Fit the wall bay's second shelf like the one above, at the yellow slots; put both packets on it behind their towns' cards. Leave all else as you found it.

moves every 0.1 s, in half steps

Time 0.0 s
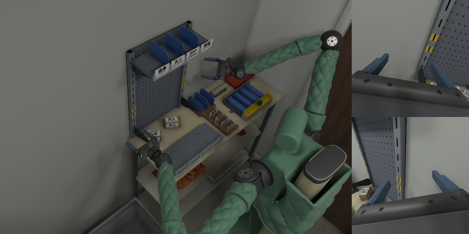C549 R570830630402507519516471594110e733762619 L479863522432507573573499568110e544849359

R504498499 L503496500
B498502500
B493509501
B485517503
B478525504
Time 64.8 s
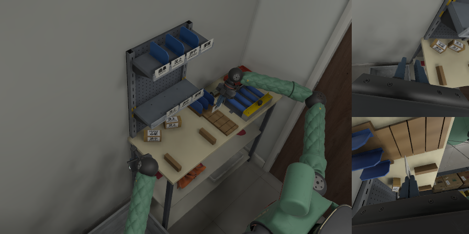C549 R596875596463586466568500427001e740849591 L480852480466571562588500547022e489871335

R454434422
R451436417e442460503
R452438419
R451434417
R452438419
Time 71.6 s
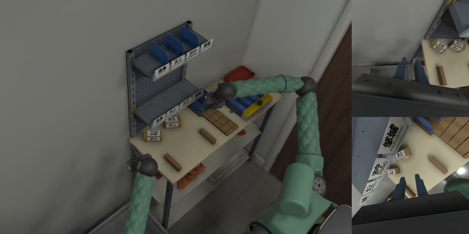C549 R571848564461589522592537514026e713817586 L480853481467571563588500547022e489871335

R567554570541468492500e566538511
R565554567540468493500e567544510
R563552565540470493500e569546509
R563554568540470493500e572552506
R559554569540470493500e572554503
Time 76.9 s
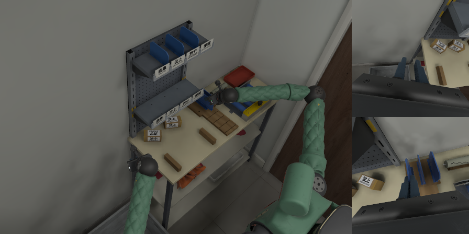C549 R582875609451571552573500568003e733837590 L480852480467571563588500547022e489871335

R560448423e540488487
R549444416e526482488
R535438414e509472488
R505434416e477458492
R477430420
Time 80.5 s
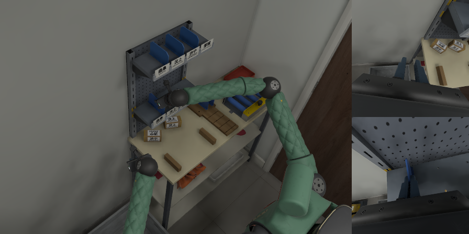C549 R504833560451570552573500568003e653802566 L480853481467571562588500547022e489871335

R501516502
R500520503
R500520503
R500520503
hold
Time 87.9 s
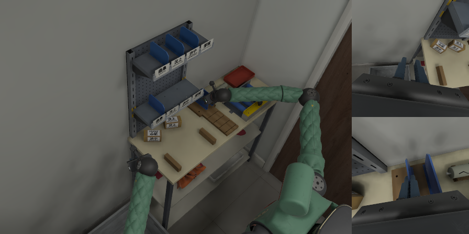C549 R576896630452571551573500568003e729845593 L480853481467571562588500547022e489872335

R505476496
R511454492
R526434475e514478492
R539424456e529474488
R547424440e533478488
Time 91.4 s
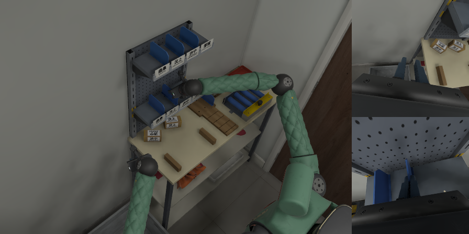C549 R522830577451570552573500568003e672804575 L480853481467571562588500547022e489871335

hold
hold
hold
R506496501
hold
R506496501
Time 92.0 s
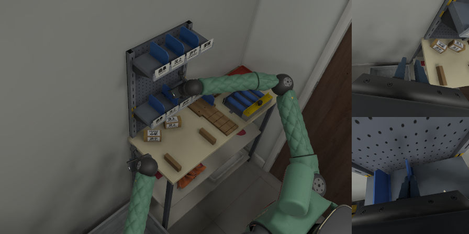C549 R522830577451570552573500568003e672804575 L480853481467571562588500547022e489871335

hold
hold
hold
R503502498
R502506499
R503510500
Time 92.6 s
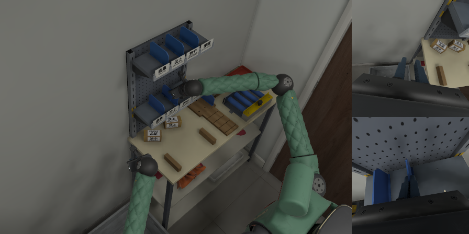C549 R522831577451570552573500568003e672804575 L480853480467571563588500547022e489871335

R503514500
R503516500
R501518502
R501518504e483510500
R501520504
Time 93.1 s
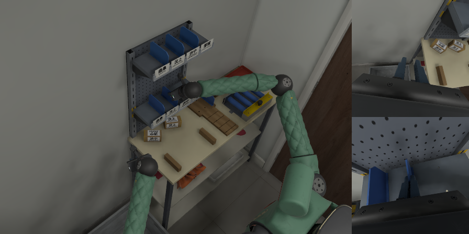C549 R522834577451570552573500568003e672805575 L480852480467571563588500547022e489871335

R501522504
hold
R500514503
R501506502
R501504502
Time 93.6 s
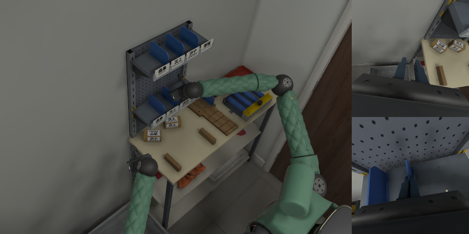C549 R522834577451570552573500568003e672805575 L480853481467571562588500547022e489872335

hold
hold
hold
R504504502500500500523
hold
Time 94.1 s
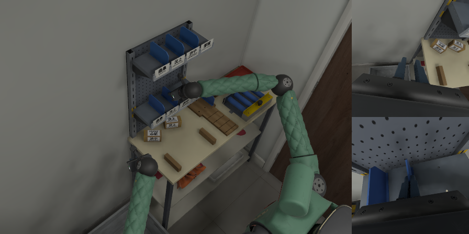C549 R522834577451570552573500568003e672805575 L480853480467571563588500547022e489872335

hold
hold
R506492495
R520474480
R536454465
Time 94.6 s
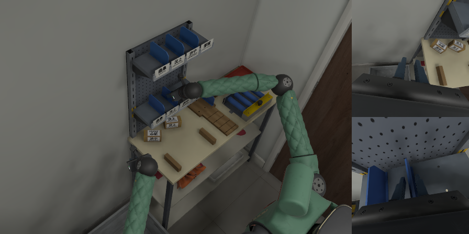C549 R523834576451570552573500568026e673805575 L480853481467571562588500547022e489871335

R553436453
R565436449e532470489
R585458459e552480499
R602488476499500498500e568500514
R610506490e578512521
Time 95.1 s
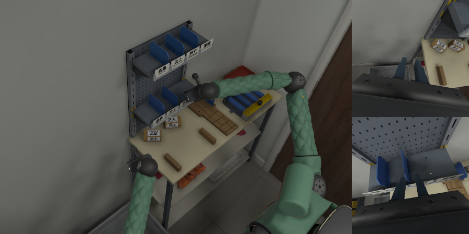C549 R541822565451570552573500568026e689799575 L480852480467570563588500547022e489871335

R611510495e583516521
R608518501e583526521
R606528511499500498500e585536524
R596540528e584544525
R583550545e579552526
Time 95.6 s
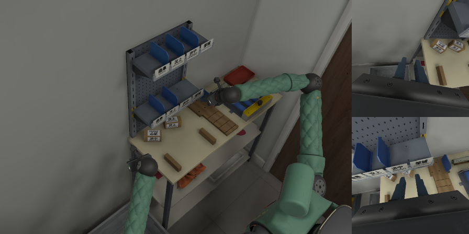C549 R569829566451570552573500569026e714805580 L480852480467570563588500547022e489871335

R575560557e572558523
R568562561e568562521
R567562563e569564519
R565562561e568562514
R567562563e568564511
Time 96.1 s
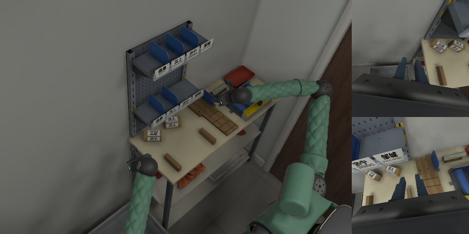C549 R587846582451570552573500568026e736821584 L480853481467571563588500547022e489872335

R565560564e568564507
R565564564e567564503
R565562564e566562498
R563564565e562562496
R555564567e554556495
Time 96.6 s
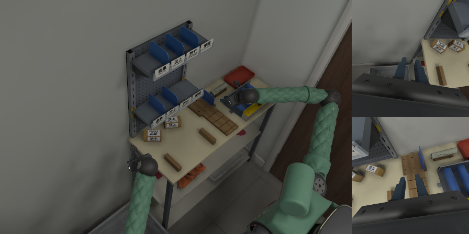C549 R604863599451571552573500568026e756838583 L480853481467571563588500547022e489872335

R534564572
R507564577
R476558578
R457554577e448502521
R452542563500500500500
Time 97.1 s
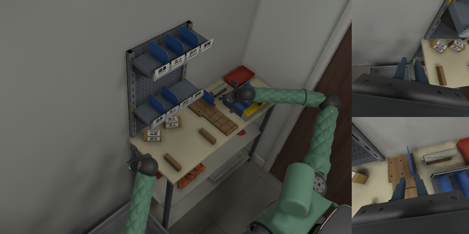C549 R604880620452571551573500569026e757846585 L480853481467571562588500547022e489872335

R460530550
R476516528
hold
hold
hold
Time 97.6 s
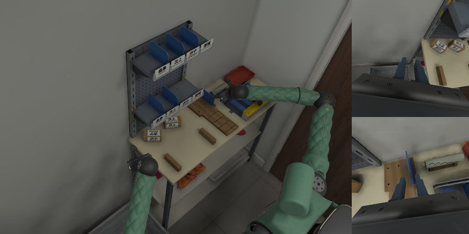C549 R598885627452571551573500568026e751846587 L480852481467571562588500547022e489872335

hold
hold
R499498498
hold
hold
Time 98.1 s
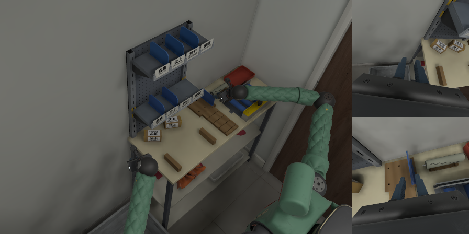C549 R598885627452571551573500568026e751846587 L480853481467571562588500547022e489872335

R500496497
hold
hold
R485512516
R468526534
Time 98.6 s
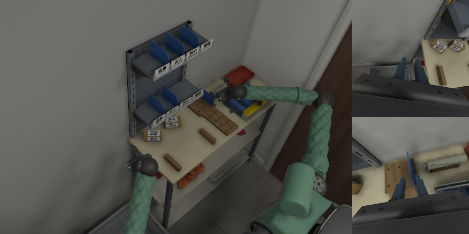C549 R595887629452571551573500568026e749846588 L480852480466571562588500547022e489872335

R459536543e445498516
R461538541
R465532536
R475526526
R488514514
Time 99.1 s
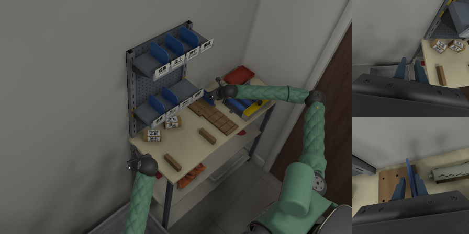C549 R586896639452571551573500568026e738847591 L480853481467571562588500547022e489872335

hold
hold
R502496499500500500474
hold
hold
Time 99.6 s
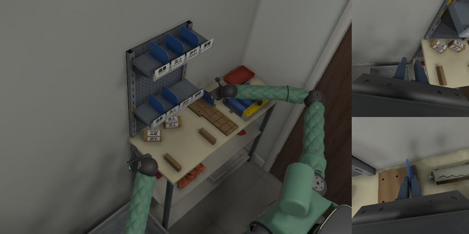C549 R586896639452571551573500568003e738847592 L480853481467571562588500547022e489872335

hold
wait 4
R503498498
hold
hold
hold
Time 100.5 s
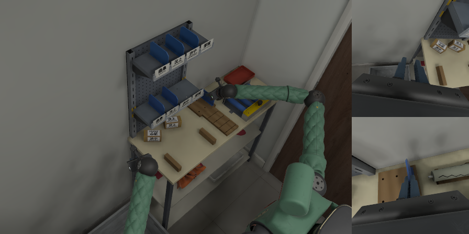C549 R586896639452571551573500568003e738847592 L480853481467571562588500547022e489872335

R503478498
R507456492
R524434475e514478492
R541426457
R548426444
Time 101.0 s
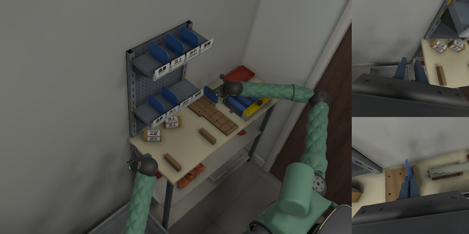C549 R592883633452571552573500568003e743843589 L480853481467571563588500547022e489872335

R548432434
R545442424e535488486
R541448415e528486487
R537450412e523484488
R530448410e516484491
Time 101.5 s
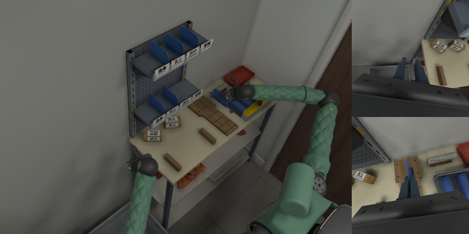C549 R601869613452571552573500568003e754841585 L480853481467571562588500547022e489872335

R514440415e496474495
R495432419e474462499
R475426426e454450502
R459424435e440442503
R452422439
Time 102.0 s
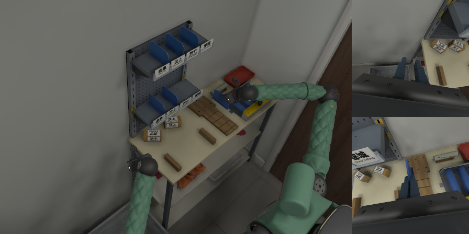C549 R597850592452571551573500568003e748830584 L480853481467571562588500547022e489872335

R453422440
R454422442
R453422443e428438491
R449424445e428438487
R443424447e422442486
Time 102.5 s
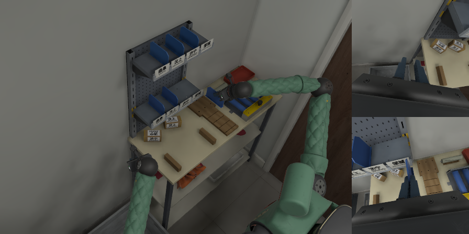C549 R583830577452571551573500568003e731813581 L480853481467571562588500547022e489872335

R433434460e413450487
R418444477e406454488
R411462501e406470491
R406474521e404484495
R411486541e412496499
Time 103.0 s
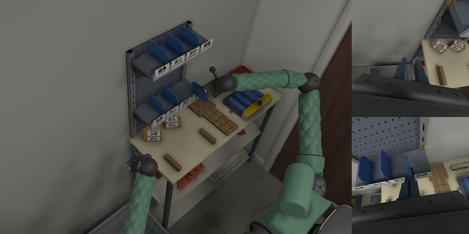C549 R559819575452571551573500568003e708802578 L480853481467571562588500547022e489872335

R416494555502500503500e420504500
R421498569e424512502
R431504571502500503500e431520504
R452520556e449524508
R470538537e464528512
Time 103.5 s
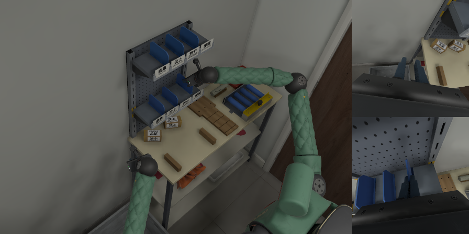C549 R540822592451570552573500568003e692804578 L480853481467571562588500547022e489872335

R490544517e480526513
R501544504e488524511
R504528499
hold
hold
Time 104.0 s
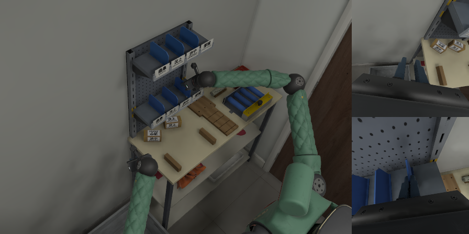C549 R539830593451570552573500568003e691808580 L480853480467571563588500547022e489872335

R504496499
hold
hold
R506496501
R507496502
hold
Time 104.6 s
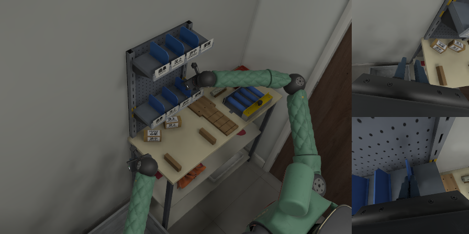C549 R540830593451570552573500568003e691808580 L480853481467571562588500547022e489872335

hold
hold
R503502500
R503508500
R503512500
R503514500
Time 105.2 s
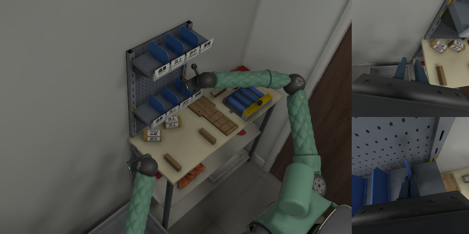C549 R539832593451570552573500568003e692808581 L480853481467571562588500547022e489872335

R503516500
R501518502
R501520504
R501520504
R501522504
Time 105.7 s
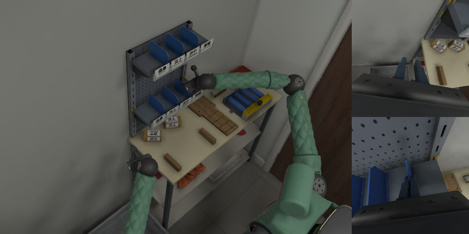C549 R539834593451570552573500568003e691810582 L480852480467570563588500547022e489871335

hold
R500514503
R501506502
hold
hold
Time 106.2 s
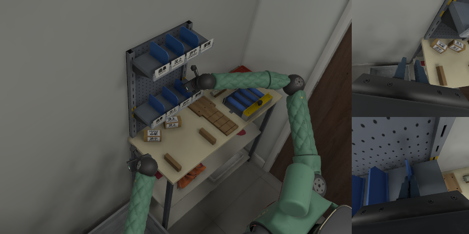C549 R539834593451570552573500568003e691810582 L480853481467571562588500547022e489872335

hold
hold
R503504500500500500523
hold
hold
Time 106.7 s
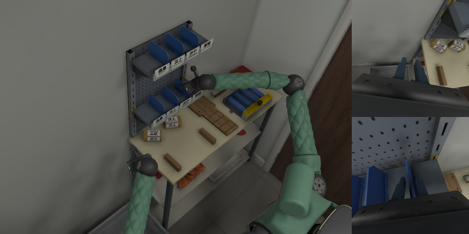C549 R539836594451570552573500568026e691810582 L480853481467571562588500547022e489872335

R504496499
R509490496
R521474482
R535454464e514480492
R551438447500498500500e523472488
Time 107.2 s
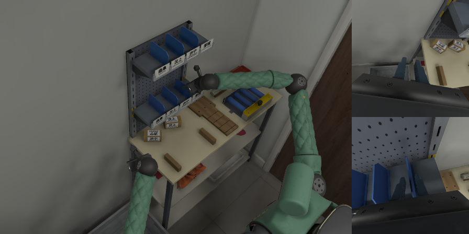C549 R544829588451570552573500568026e694808581 L480853481467571563588500547022e489871335

R561434435500496500500e533474488
R559460419501488502500e538490497
R554488405502478503500e544504505
R550510400504470505500e543516511
R546526401504468505540e538526514
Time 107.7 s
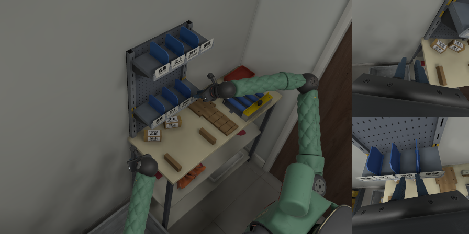C549 R558824565440567545560500580026e708805580 L480853481467571563588500547022e489871335

R530552413502466506500e527538520
R510578430500466507500e515550526
R497598445500466507500e503562530
R489606461500470507500e494568532
R485608466500470507500e488572531
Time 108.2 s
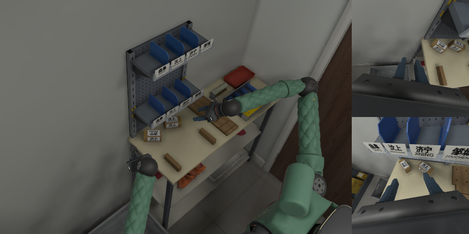C549 R558847549426562527535501594066e713817586 L480853481467571562588500547022e489872335

R485606466502470506500e487570530
R488606467502470506500e485570526
R488602467500472507500e484570525
R485606466500472507500e481574524
R481604472500472507500e478572521
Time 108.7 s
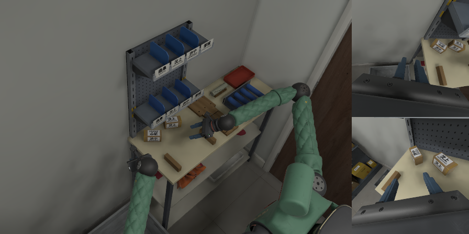C549 R553876540418557507509501600066e711835592 L480853480467571562588500547022e489871335

R466600485500474507500e465566516
R451590504502478506500
R433566527502486503500
R422544546500492503500e437524502
R415530556e430508497
